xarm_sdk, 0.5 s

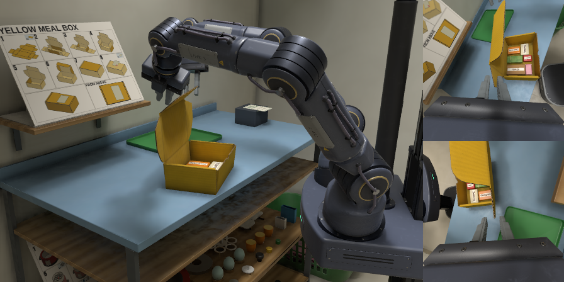R 573 -268 1054, -7 38 -92, 99 -8 -11, 26. L 556 88 1110, 26 -61 -74, -93 5 -37, 15. Base. Camera 216 1128 1346, 19 -93 -31, -98 -20 1
right.set_servo_cartesian([572.9, -267.7, 1054.3, -173.3, -21.7, 82.7])
right.set_gripper_position(201)
left.set_servo_cartesian([556.0, 87.9, 1110.1, -153.3, -33.6, -108.9])
left.set_gripper_position(115)
base.move(0.0, 0.0, 0.0)

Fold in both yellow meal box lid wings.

right.set_servo_cartesian([574.0, -268.2, 1053.7, -173.2, -21.8, 82.6])
left.set_servo_cartesian([592.1, 90.0, 1052.0, -184.3, -21.2, -85.5])
left.set_gripper_position(200)
